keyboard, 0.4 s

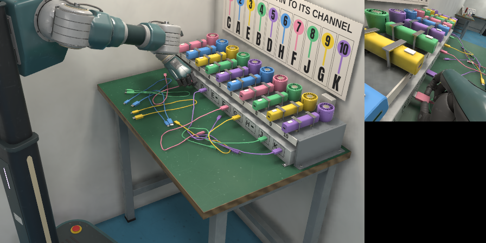R 34 864 1585, 33 92 22, 60 -3 -80, 4, tips 17 33 106, 18 59 108, 7 46 63, -10 43 56, -22 42 51. Base. Camera 892, 0 55 83, 100 0 0

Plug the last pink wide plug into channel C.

> a17 f1 s10 x4 thumb -1 -3 2 index -2 4 3 ring 0 0 -1
